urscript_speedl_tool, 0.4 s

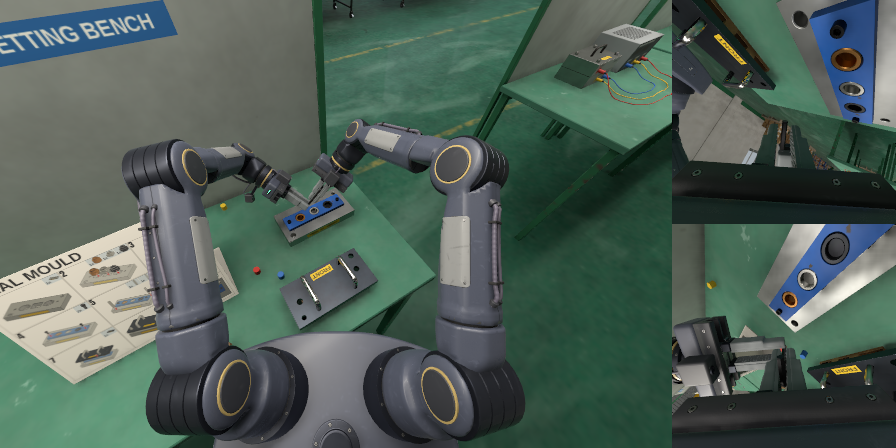R -65 563 499, -60 76 -26, 80 54 -28, 5. L -95 583 488, 79 54 -28, 7 37 92, 15. Base. Head 0 54. Camera 731, 0 82 58, 100 0 0

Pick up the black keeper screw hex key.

speedl(in_tool([0.000, 0.000, 0.000, 0.00, 0.00, 0.00]), a=5) # right
rq_move(255) # right
speedl(in_tool([-0.001, -0.002, -0.031, 0.00, 0.00, 0.00]), a=5) # left
rq_move(198) # left
set_base([0.000, 0.000, 0.000])
set_head([0.00, 0.00])
